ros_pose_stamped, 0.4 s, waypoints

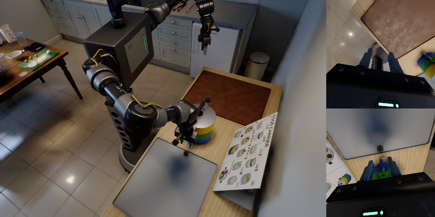R 502 -254 132, 0 6 -100, -100 9 0, 40. L 404 395 292, 0 0 -100, 49 -87 0, 45. Base. Camera 655 -761 1013, -31 59 -75, 91 40 -7
right_pose: {position: {x: 0.5017, y: -0.2545, z: 0.1320}, orientation: {x: -0.675, y: 0.737, z: 0.022, w: 0.020}}
right_gripper: {position: 0.0397}
left_pose: {position: {x: 0.4038, y: 0.3953, z: 0.2918}, orientation: {x: 0.968, y: 0.253, z: 0.000, w: 0.001}}
left_gripper: {position: 0.0448}
base: {forward: 0.0000, left: 0.0000, turn_left: 0.000}

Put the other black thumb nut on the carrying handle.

right_pose: {position: {x: 0.5018, y: -0.2527, z: 0.0215}, orientation: {x: -0.671, y: 0.734, z: 0.070, w: 0.078}}
left_pose: {position: {x: 0.4037, y: 0.3954, z: 0.2917}, orientation: {x: 0.968, y: 0.253, z: 0.000, w: 0.000}}
